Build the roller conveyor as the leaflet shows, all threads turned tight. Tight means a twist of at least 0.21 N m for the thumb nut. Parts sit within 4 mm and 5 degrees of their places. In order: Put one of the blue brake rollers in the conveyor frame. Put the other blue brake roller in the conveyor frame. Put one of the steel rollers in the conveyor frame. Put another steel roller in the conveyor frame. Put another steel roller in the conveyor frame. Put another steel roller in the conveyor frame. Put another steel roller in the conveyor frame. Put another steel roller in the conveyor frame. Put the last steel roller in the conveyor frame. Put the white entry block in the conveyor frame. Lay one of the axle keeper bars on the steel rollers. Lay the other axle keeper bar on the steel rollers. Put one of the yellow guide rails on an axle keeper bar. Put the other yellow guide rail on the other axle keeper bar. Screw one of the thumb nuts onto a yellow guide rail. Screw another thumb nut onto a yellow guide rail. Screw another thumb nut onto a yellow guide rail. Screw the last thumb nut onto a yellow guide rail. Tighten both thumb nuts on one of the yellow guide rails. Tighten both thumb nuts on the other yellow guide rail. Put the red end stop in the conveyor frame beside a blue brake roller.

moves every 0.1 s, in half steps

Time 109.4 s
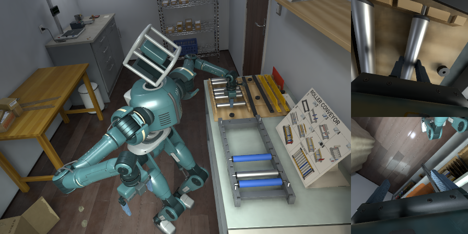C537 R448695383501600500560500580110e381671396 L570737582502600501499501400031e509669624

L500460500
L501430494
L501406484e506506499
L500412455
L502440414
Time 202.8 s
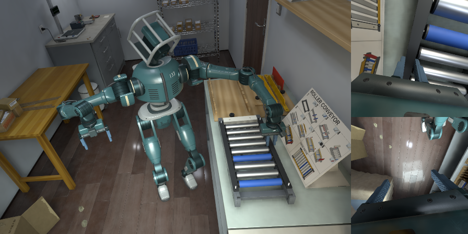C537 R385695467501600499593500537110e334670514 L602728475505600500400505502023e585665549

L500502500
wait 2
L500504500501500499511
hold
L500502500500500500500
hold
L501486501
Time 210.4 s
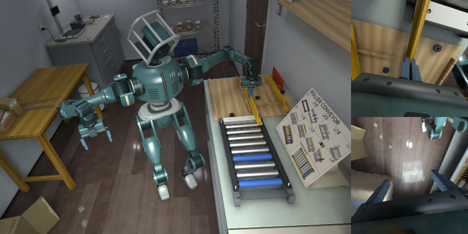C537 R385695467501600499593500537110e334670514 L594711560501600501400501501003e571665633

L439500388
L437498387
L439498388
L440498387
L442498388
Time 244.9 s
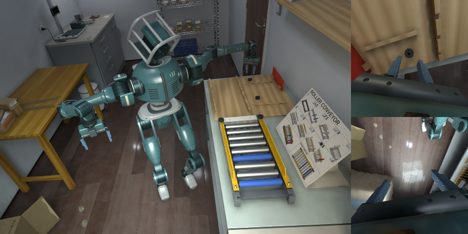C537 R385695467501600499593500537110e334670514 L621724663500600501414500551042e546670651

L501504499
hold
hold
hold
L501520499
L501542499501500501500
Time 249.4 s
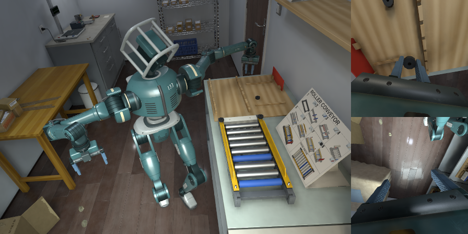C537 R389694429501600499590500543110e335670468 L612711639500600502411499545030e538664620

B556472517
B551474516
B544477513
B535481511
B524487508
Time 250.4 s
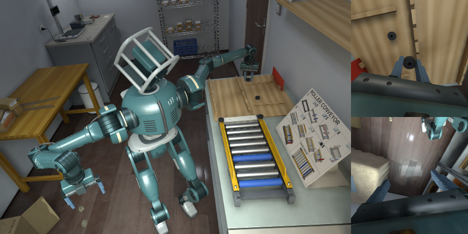C537 R396694389501600499587500549110e339670429 L605711614500600502408499539030e533664592

hold
hold
hold
L492500474500508500500
L484500445500518500500
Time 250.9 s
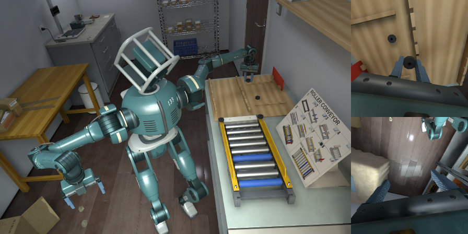C537 R396694389501600499587500549110e339670429 L604711610500600502410499543030e532664593

L475500418500528500500
L469500400498534501500
L466500385498538501500e466514507
L463500377498540501500e472514505
L462500375498542501500e482514503
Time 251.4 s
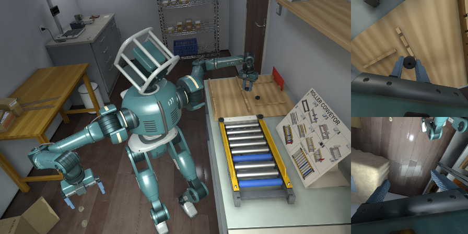C537 R396695389501600499587500549110e339670429 L595711582501600502428499570030e522666595

L462500375498542501500
L463502373498542501500
L462502375498542501500e521506495
L464500374498542501500e534506493
L464500374498542501500e546502490
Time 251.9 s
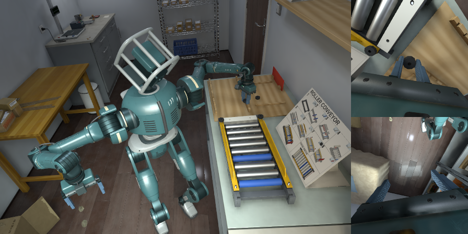C537 R395695389501600499587500549110e339670429 L585711549501600502460499591030e525667594

L465500376498540501500e557500487
L464500374498542501500e571498480
L464500374500542500500e586496469
L465500376500542500500e597492457
L465500376498542501500e605492444
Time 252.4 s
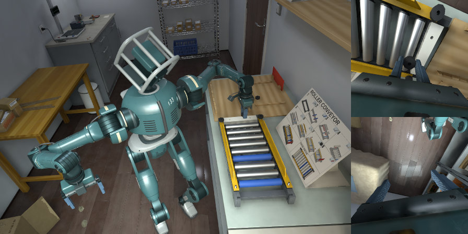C537 R396694389501600499587500549110e339670429 L576711516501600501497499600030e545666587

L465500376498540501500e609490429
L463500377500540500500
L465500376500542500500
L465502376498542501500
L465500376498540501500
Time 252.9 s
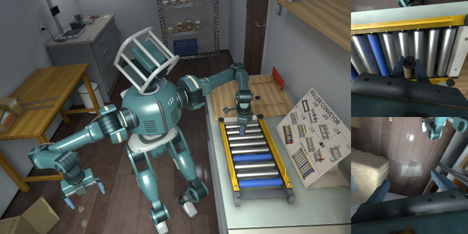C537 R396694389501600499587500549110e339670429 L567712486501600500531499595030e574663561

L463500377497540499500
L464500374497542499500
L465500376498542501500e534490357
L465500376500542500500e521488359
L465500376499542498500e506488362
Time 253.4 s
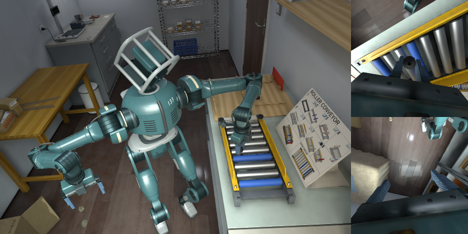C537 R396695389501600499587500549110e339670429 L556712450501600500567499574030e586660523

L465500376497542499500
L465500376498540501500
L464500379498540501500
L468506391497536499500
L476512409497530499500
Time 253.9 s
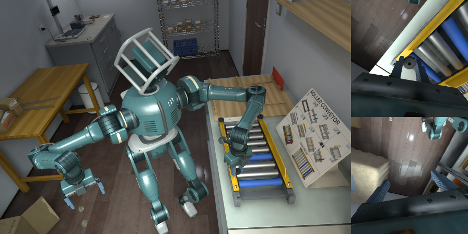C537 R395695389501600499587500549110e339671428 L546713419500600499589500547030e581660490

L485520437499522498500
L492524464499512498500
L498516487
L502506496
hold
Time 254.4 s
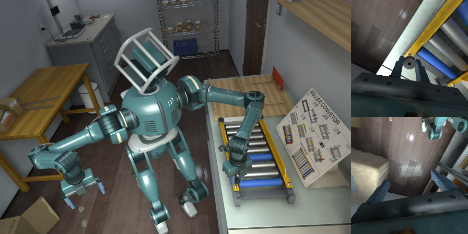C537 R396694389501600499587500549110e339671429 L545717412501600499592500539030e577661481

hold
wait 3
L498518501501502502500
L497536502504502502500
L499540503504500502500
L498530501
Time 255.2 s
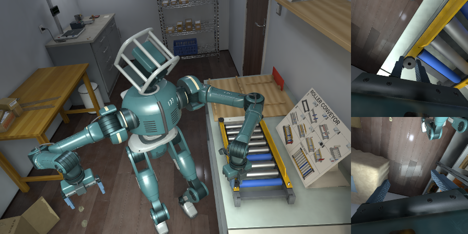C537 R396695389501600499587500549110e339671429 L544721413500600501592500539030e577664481

L500516500
L500506500
hold
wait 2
L500502500500500500512
hold
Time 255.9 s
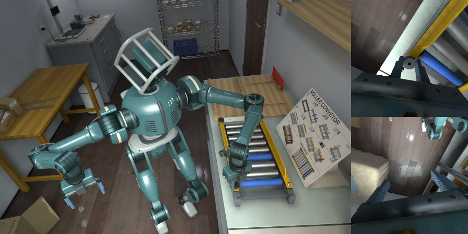C537 R395695389501600499587500549110e339671429 L544724413499600501592500539034e577665481

hold
hold
L502486503
L503462508500498500500
L511446526500490500500
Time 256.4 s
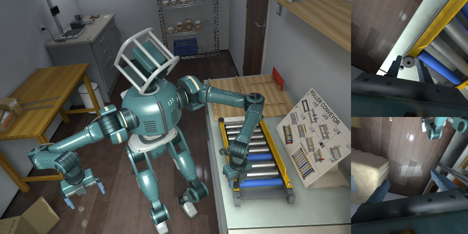C537 R396695389501600499587500549110e339671429 L545722413499600501592500539042e577664482

L522446560500478500500
L537462591500470500500
L545482610500462500500
L549496619500458500500e530496628
L550500624500458500500e520498637
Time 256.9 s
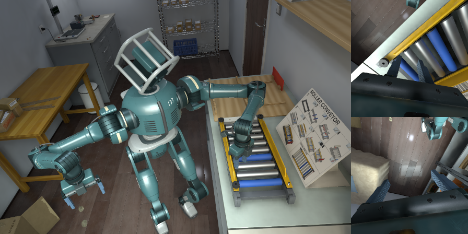C537 R396694389501600499587500549110e339670429 L554713437500600499577501564042e585660506

L548500625503458501500e508500641
L548502625503458501500
L548502622502458499500
L548502622502458499500
L548502622500458500500
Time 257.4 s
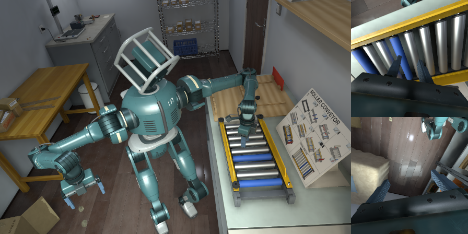C537 R396695389501600499587500549110e339670429 L567713469500600500548500588042e582662543

L548500622500458500500
L548500622503460501500
L549500619503460501500
L550500621502458499500e413512595
L548500622502458499500e412514583
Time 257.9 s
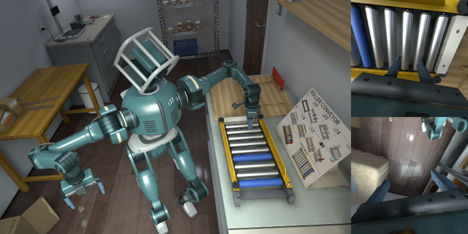C537 R396694389501600499587500549110e339670429 L580712501500600500512500599042e562664574

L548500622500458500500e415510567
L548502622502458499500e420506553
L548500622502458499500e428504543
L550500621502458499500e438500533
L550500621502458499500e450504523
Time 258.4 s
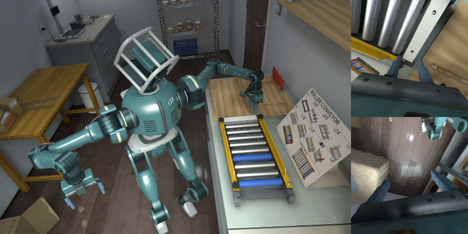C537 R395695389501600499587500549110e339670429 L593713534500600500473500596042e542666589

Re500498500 L550500621502460499500e463502516
L548502622500460500500e475496510
L547502621503458501500e483500507
L552498620502458499500e498492501
L552500620502460499500e508496497
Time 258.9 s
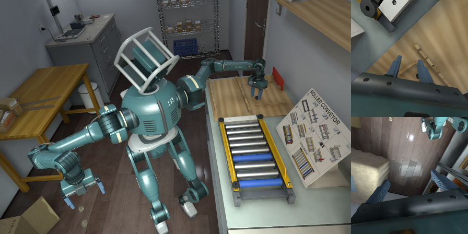C537 R396695389501600499587500549110e339670429 L606713566500600501439499579042e535665591

L550502621502458499500e521496492
L551504618502458499500e531492488
L546520605502464499500e540498484
L537540581502472499500e535512483
L526552555502482499500
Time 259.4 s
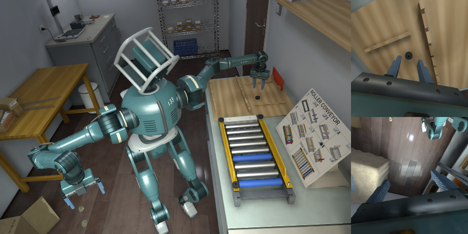C537 R395694389501600499587500549110e339670429 L617717595499600501416499554042e543666588

L515550526502492499500
L509532506502498499500
L504514499
L502504499
hold
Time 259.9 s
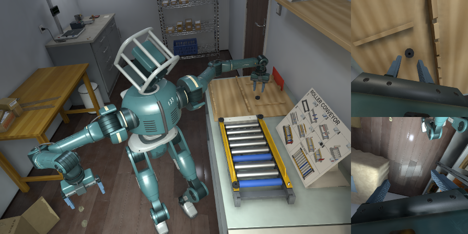C537 R396694389501600499587500549110e339670429 L619724599499600502414499551042e545668587

hold
hold
L501520497
L501544497
L501556497
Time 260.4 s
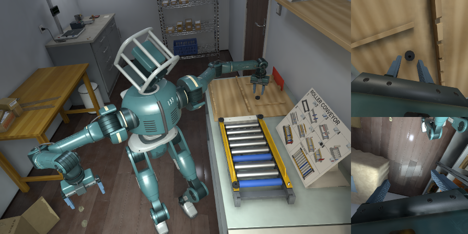C537 R396695389501600499587500549110e339670429 L619730599499600502414499551042e545669587

L499556498
L499546498499500498500
L500534500
L500518500e499512498
Le502508499
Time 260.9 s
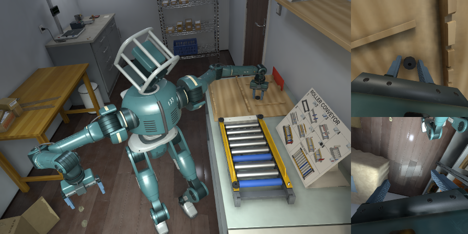C537 R396695389501600499587500549110e339670429 L619739598500600501414500551042e545673586

hold
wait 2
L500500500500500500460
L500500500500500500460
L500500500500500500460
hold
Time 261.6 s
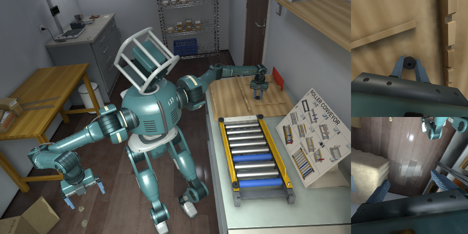C537 R396695389501600499587500549110e339670429 L619739598500600501414499551029e545674586

hold
hold
L500486500
L500462500
L500432500
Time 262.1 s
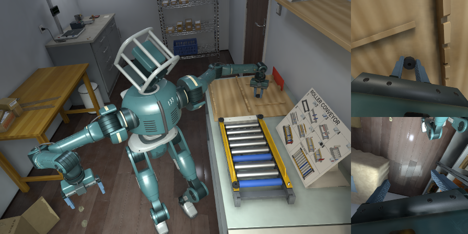C537 R396694389501600499587500549110e339670429 L619734598500600501414499551029e545672586

L500404500e499468506
L496396481500504500500e493466507
L490408446500512500500e487474509
L483436412501520502500
L480470387501524502500
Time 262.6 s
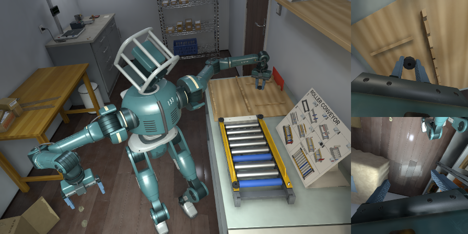C537 R395695389501600499587500549110e339670429 L617713588500600502418499558029e542664588

L478494374498528501500
L479502371498530501500e503508498
L480502370498530501500e520506491
L485500369498530501500e530506484
L486500368498528501500e543500478
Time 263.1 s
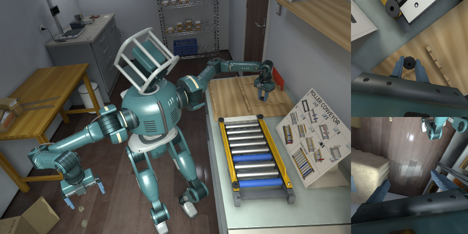C537 R396694389501600499587500549110e339670429 L612712551501600502438499579029e545665587

L488500367498528501500e552500469
L487502370498530501500e557502463
L490498370499530498500e561494458
L490502373500528500500e566492447
L490500370500528500500e569496438
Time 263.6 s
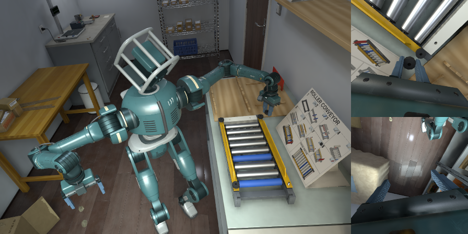C537 R395695389501600499587500549110e339670429 L609712517501600502461499592029e560664577

L492498369498530501500e569496430
L491500372498530501500
L491500372500528500500
L491500372499528498500
L491500372499528498500
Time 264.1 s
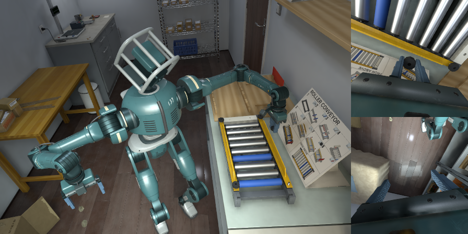C537 R396694389501600499587500549110e339670429 L606712482501600501487499599029e577662555

L490500370500528500500
L490498370500530500500
L490498370497530499500e525492385
L490500370497530499500e517492384
L490500370499528498500e508494378
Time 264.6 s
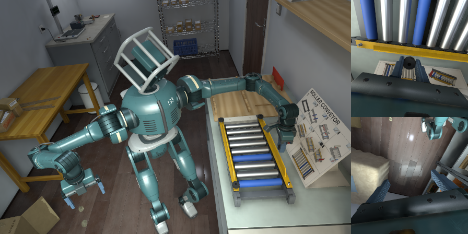C537 R396694389501600499587500549110e339670429 L604712451501600501511499599029e586661524

L490500370499528498500e497492373
L491498372499528498500e485492374
L494502380499528498500
L493508395499524498500
L496514420497518499500
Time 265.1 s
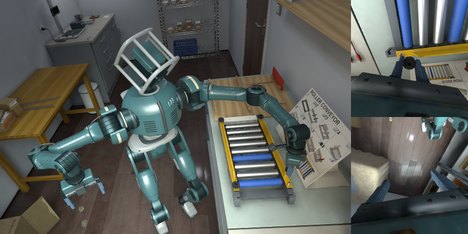C537 R395694389501600499587500549110e339671429 L601713419501600501535499594029e582660492

L498520448497512499500
L500520476
L502512492
L502502499500500500500
hold
hold
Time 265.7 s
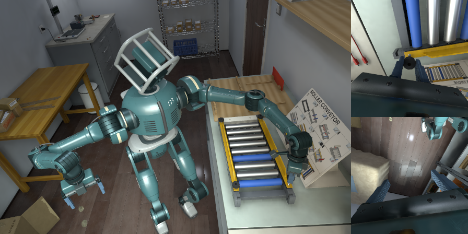C537 R396695389501600499587500549110e339670429 L601717412501600500540500592029e578662484

hold
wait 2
L499518503
L498536504502500499500
L499540503
L500530500
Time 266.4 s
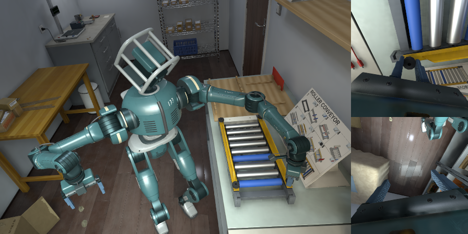C537 R396695389501600499587500549110e339671429 L601723413501600501540499592029e579664485

L500516500
hold
hold
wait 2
L498502501500500500513
hold
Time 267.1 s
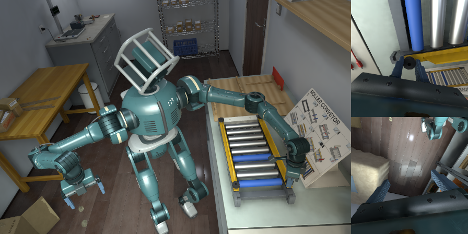C537 R395695389501600499587500549110e339671429 L601724412502600500540499592029e579665485

L500502500
hold
L500488500
L499468498
L487448492
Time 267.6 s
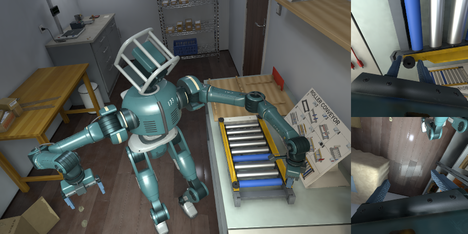C537 R396694389501600499587500549110e339671429 L601721413502600500540499592042e579664485

L469438483
L451446471
L436470464
L436490464501500502500
L448498471
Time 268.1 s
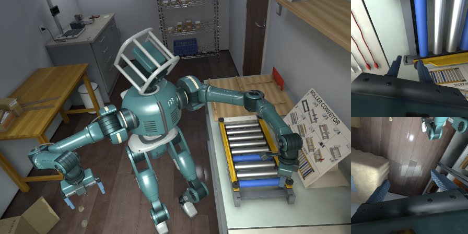C537 R395695389501600499587500549110e339671429 L588711405501600501540499592042e576659480

L467500481
hold
L497500499
hold
L500500500
B499500502
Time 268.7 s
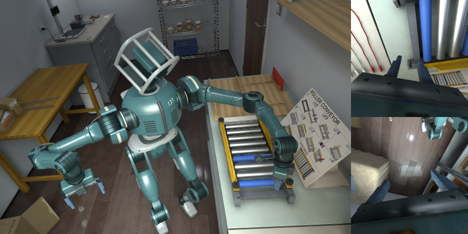C537 R396694389501600499587500549110e339670429 L583711403501600501540499592042e575659478

B499501508
B499502518
B498504528
B497505537
B496505546
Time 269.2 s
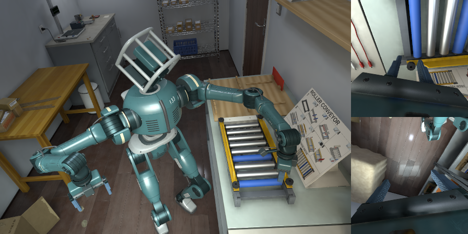C537 R405695386501600500583500555110e346671422 L591711415501600501533499594042e577659488

B496506554
B496507561
B495507567
B494508573
B494509577
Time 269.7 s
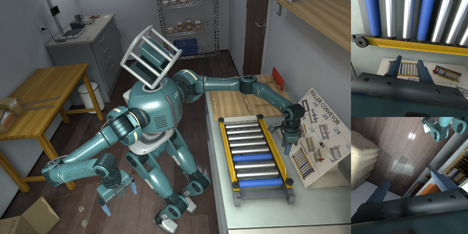C537 R431695382501600500570500571110e369670403 L608711448501600501513499599042e578660521

B494509579
B494509582
B493509584
B493509584
B493509582
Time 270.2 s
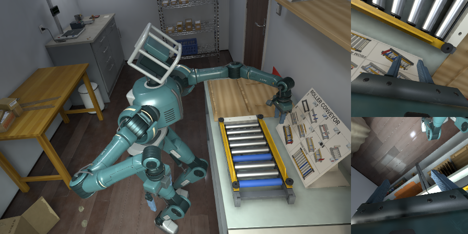C537 R473694388501600500543500590110e404670388 L619711507500600501480499598042e569660564

B494509579
B494508576
B495508572
B495507566
B496507558
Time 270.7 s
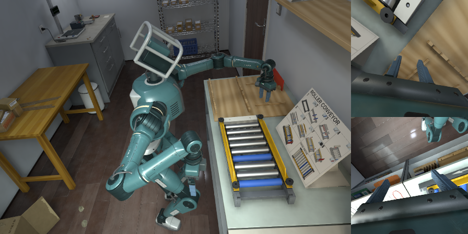C537 R505694402501600500517500598110e438670384 L613711557500600501454499589042e549660598

B496506552
B497505544
B497504535
B498503525
B499502516
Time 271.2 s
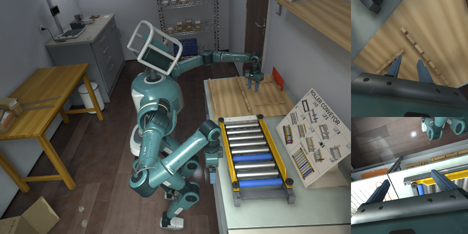C537 R520694413501600500503500600110e457670386 L604711582500600501442499582042e535660614

hold
hold
hold
hold
hold
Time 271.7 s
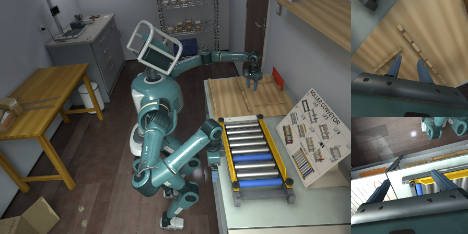C537 R521694415501600500501500600110e459671386 L603711585500600501441499580042e534660615

E498501
E483510
E461523
E444533
E445532
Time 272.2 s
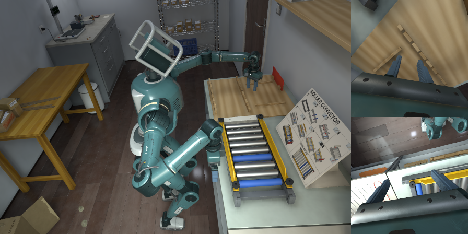C537 R521694415501600500501500600110e459671386 L603711585500600501441499580042e534659615

hold
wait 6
R500500500500500500460
R500500500500500500460
R500500500500500500460
hold
